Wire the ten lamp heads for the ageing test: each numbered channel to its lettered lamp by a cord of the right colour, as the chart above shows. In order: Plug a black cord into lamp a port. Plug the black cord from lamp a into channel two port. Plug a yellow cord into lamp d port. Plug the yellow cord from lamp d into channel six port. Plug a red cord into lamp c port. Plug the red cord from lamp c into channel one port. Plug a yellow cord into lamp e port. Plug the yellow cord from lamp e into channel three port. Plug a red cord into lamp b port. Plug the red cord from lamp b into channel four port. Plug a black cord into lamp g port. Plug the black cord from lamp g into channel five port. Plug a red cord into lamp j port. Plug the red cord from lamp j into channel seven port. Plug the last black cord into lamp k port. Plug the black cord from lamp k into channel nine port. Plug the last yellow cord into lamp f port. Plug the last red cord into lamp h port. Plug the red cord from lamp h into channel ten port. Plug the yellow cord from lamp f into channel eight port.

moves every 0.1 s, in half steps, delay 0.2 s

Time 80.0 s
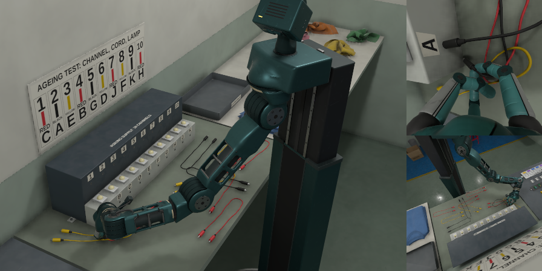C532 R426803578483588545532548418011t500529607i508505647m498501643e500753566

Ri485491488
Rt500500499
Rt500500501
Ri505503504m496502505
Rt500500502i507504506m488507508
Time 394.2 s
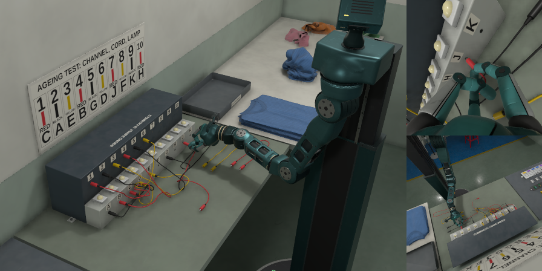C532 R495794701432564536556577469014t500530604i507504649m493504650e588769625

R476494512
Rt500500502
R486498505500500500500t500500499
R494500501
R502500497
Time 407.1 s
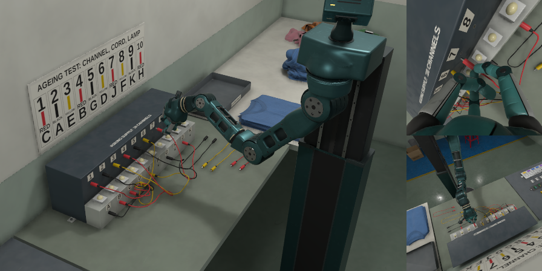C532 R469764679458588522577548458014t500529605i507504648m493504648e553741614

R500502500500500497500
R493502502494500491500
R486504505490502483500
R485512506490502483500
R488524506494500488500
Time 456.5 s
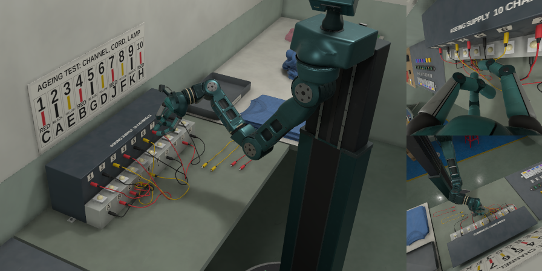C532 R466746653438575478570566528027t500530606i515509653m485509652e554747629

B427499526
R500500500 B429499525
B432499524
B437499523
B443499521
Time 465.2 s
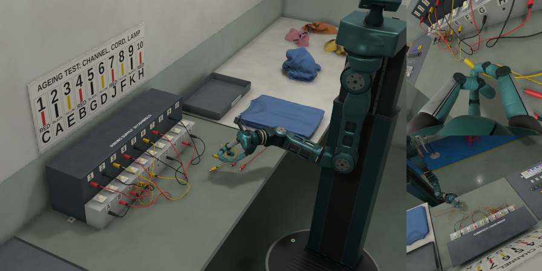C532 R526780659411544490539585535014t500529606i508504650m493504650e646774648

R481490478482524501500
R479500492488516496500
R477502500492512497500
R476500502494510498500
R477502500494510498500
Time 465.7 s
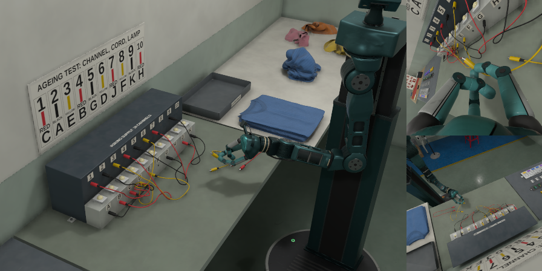C532 R523777654409542502542590514014t500529606i508504650m493504650e649774650

R477500500494510498500
R476498502494510498500
R470498503492512497500
R440504507485524486500
R404510511478536473500
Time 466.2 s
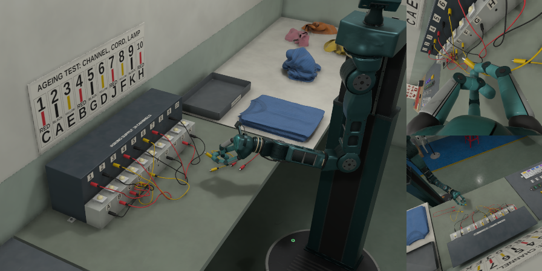C532 R517777655411544507545589505014t500529606i508504650m493504650e643774651

R382512511475542461500
R380512512476542452500
R393512512480536447500
R410514513483528447500
R431528515487518458500
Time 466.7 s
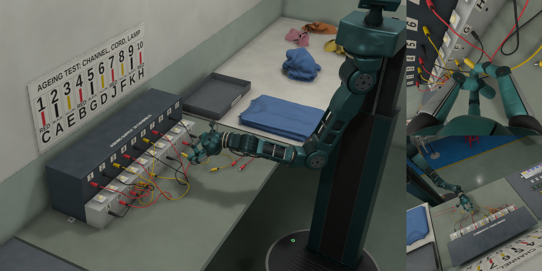C532 R492780659433570522565571472014t500529606i507504650m493504650e611770649

R445542513492512471500
R462538494496506485500
R474518475
R488506473
R495502484
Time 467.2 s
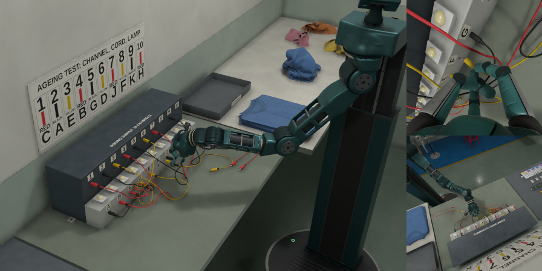C532 R477789660458588522577548458013t500529606i508504650m494504650e581754646

hold
hold
hold
hold
R492504504498496496500
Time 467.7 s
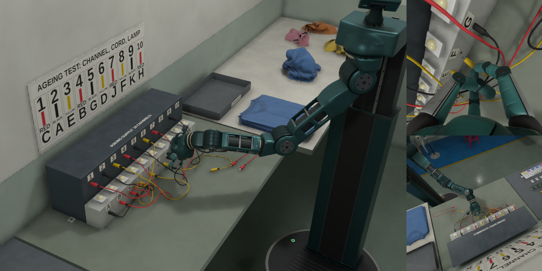C532 R476789657458588523577548458013t500529606i508504650m494503649e579752644

R487506508498492493500
R486514509
R492520504
R492516504
R491506506
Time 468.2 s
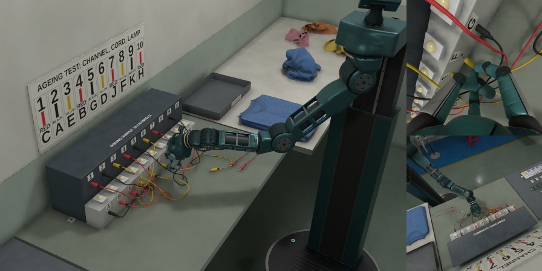C532 R474791658460589520580545460013t500529606i508504650m494503649e577750645

R488500506
R489498504
hold
hold
hold
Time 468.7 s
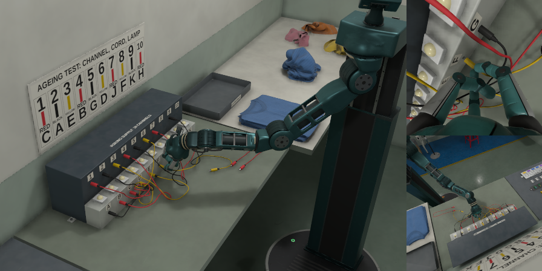C532 R472793659460589520580545460013t500529606i508504650m494503650e575747646

hold
R499500502504500511500
R502500501510500523500
R504502501517500533500
R506500499519500537500
R507500498518500536500
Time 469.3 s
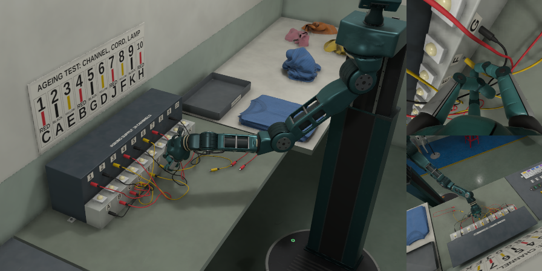C532 R472793659454586523577551462014t500529606i508504650m494504650e578750645

R504500498514500531500
R497500500509500522500
R489500504506500512500
R483498510
R480498513
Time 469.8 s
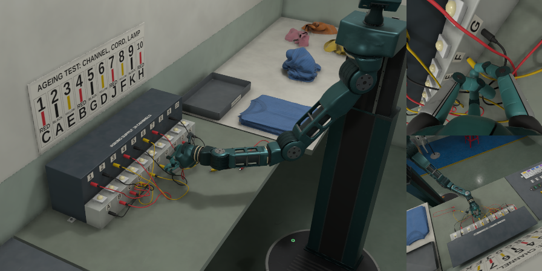C532 R473793658433567533560574470014t500529606i508505650m494504650e586757644

R482498511
R487498508t500500499
R500500500t500500498
R507500498
R510500497
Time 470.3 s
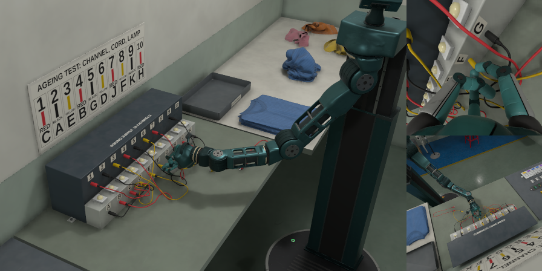C532 R471793659432565534558576471015t500529606i509505650m493504650e584756644

hold
hold
hold
R503500500500500500500t500501502i507504499m494504500
Ri508505499m492505499
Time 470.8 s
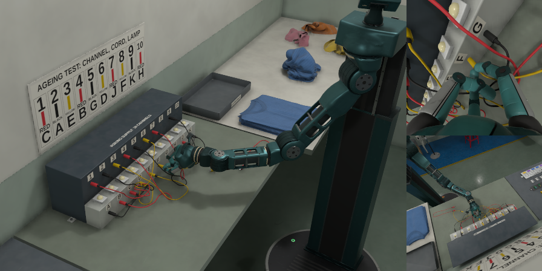C532 R472792659432565534558576471014t500529604i508505650m494504650e586757644

Rt500500502
R500500500t500499499i508505501m490506502
Rt500499498i503501502m495503503
Ri500500502m498501503
Ri498499502m501499502
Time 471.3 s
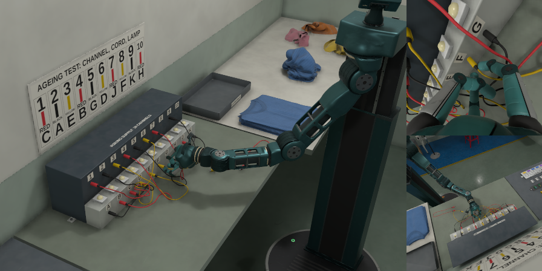C532 R472793659432565534558576471028t500529605i517510650m484509650e586757644

Ri498499501
Rt500500501
Rt500501502
Rt500501502
hold
R500496500t500500501
R503478500
R504454498500498503500
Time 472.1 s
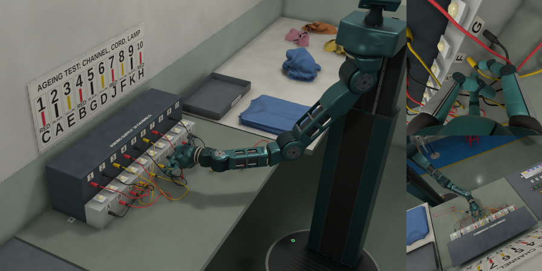C532 R472793659432565534558576471028t500530606i516509652m484509652e586757644

R502424497500490513500
R498398496500482523500
R500378497505474534500
R504370498507466540500
R517370498513460542500
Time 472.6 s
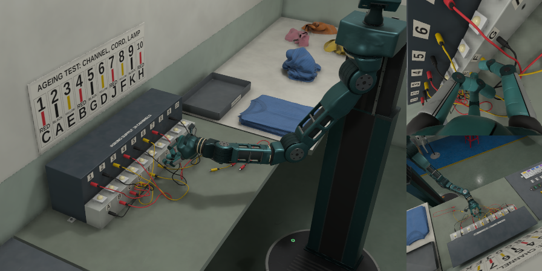C532 R472778658425559529553581475028t500529607i516509652m484509652e590760645

R530372497519454542500
R551392496526450535500
R567418498532448527500
R582458501538450513500
R587494508540452503500
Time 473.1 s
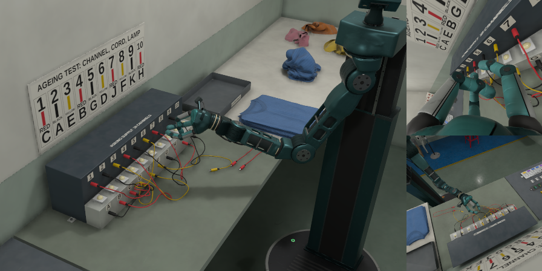C532 R478744656403525500525597506028t500530607i516509652m484509652e603767655

R591534519541456489500
R592560531540460477500
R590582540536466469500
R586592545529472464500
R584598548523478460500
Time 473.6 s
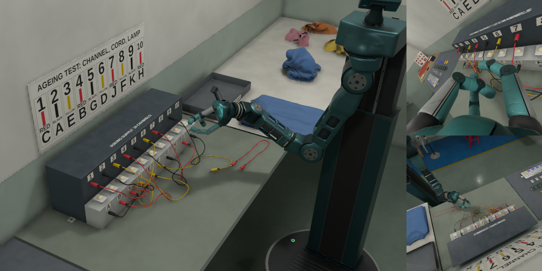C532 R501747660410535473520586546028t500530607i516509652m484509652e613770662

R584598551518480456500
R585596549514482455500
R588594549509486454500
R593590545505488454500
R597586544503488452500
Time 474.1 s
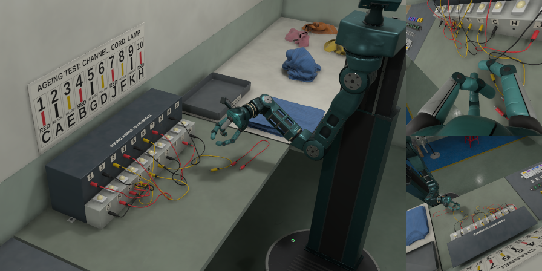C532 R521769670430563468533569564027t500529607i516509652m484509652e617771666

R597576538501488453500
R590566533497488458500
R569548525497492468500
R548530516498494476500
R526516509
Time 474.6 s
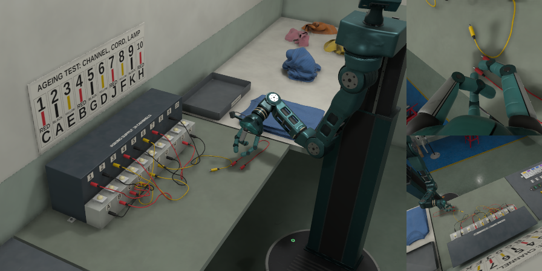C532 R548791681463585462549552570028t500529607i516509652m484509652e621771669

R510508503500498493500
hold
R500500500
hold
hold
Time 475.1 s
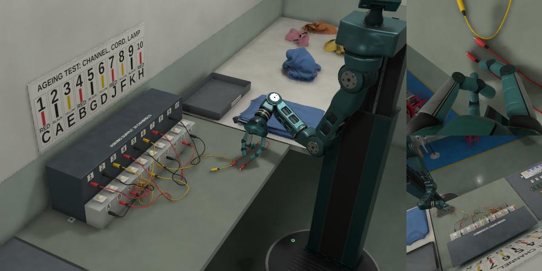C532 R553794682471588462551548571028t500530607i516509652m484509652e621771670

R495512494498506499500
R491522486498512499500
R487532480500516500500
R488534483500516500500
R492534487
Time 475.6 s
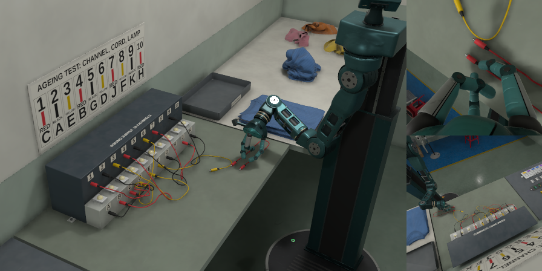C532 R551798680469588463557548567028t500530607i516509652m484509652e623772667

R495528494
R498518499
Ri500500501m500500501
R498510499i501500503m499501502
Rm498501503
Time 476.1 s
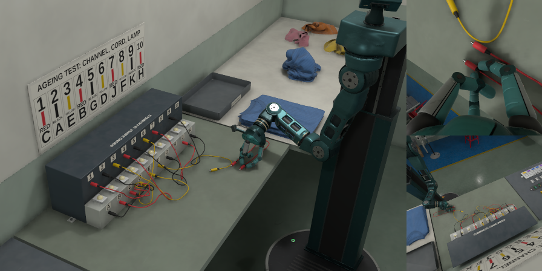C532 R550802679468587464559548565026t500529607i515509651m485509651e624772665

Ri492495500m508495500
Ri483490490m517490490
Ri484491490m516491490
Ri492496494m508496494
Ri493497496m506497496
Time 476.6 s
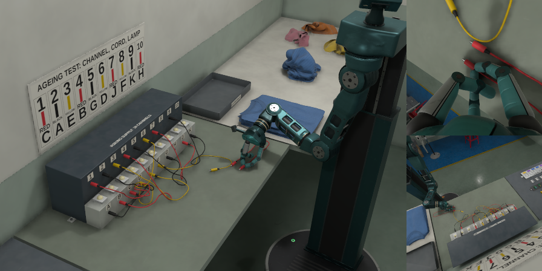C532 R550803679468588464559548565016t500530607i508504650m492505650e624773665

Ri494497497
Rm506496497
Rm506496497
hold
hold
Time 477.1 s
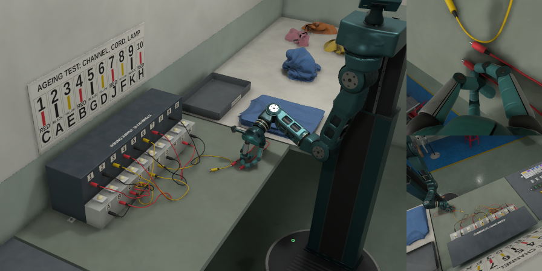C532 R550803679468588464559548565016t500529607i508505650m491505649e624773665

R498500499
R498498499
R498496499
R500492500
R500478500499502504500
R497464500498508509500i491495495m509495495
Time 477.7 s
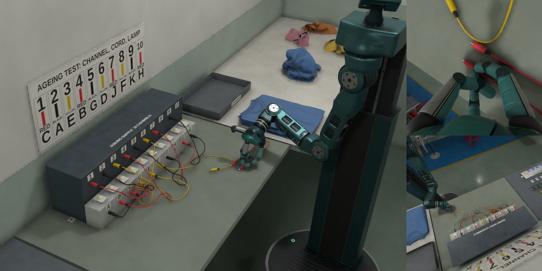C532 R550803678468588464559548565016t500530607i508505650m491505650e624773665

R486456499494522525500i489494493m511494493
R474454498489536542500i488493492m512493492
R465460493483546552500t500500498i487493491m513493491
R458466493481552556500t500500497
R449470494481556551500
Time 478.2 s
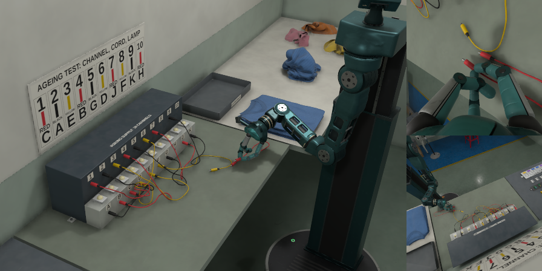C532 R545793678445577467558564551014t500529607i507504649m493504649e629774660

R444472495482558544500
R441472495483554535500
R439474494486550525500
R436476495485548514500
R438484493485544504500
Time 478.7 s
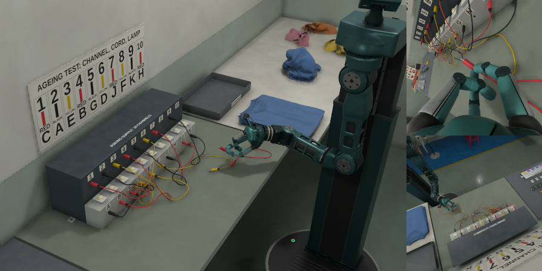C532 R530784678411545493544589514014t500529604i506504649m493504649e643774647

R448494493488534496500
R459496494490526493500
R468496496492520491500
R469498494493516490500
R460498497490520483500
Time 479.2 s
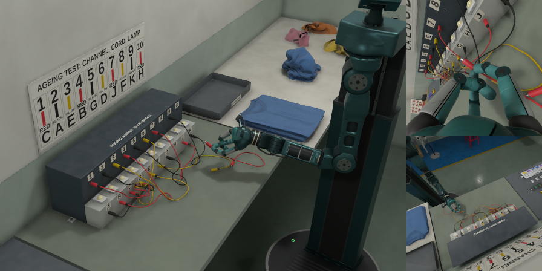C532 R517781677413546517545589491013t500529604i506504649m493504649e640775651

R441496498484528471500
R427498497480530457500
R422502497478526446500
R423512502479518444500
R423528512485512451500
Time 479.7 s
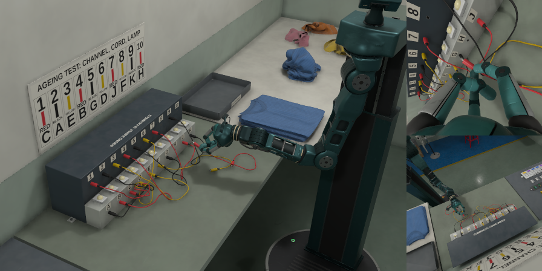C532 R502781677435572526564570466013t500529604i506504649m493504649e614771653

R443536529489506464500
R474530541
R498520539
R505510524500500500500
R503502510
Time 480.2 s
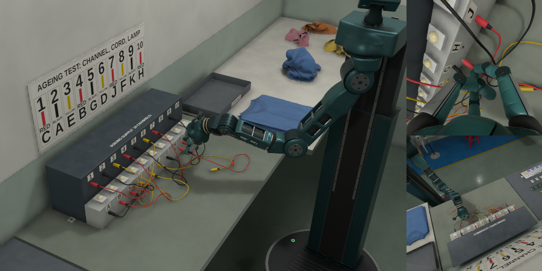C532 R491789683457588522577548458013t500529604i506504649m493504649e593762656

R500500503
hold
hold
hold
R494502505496502492500
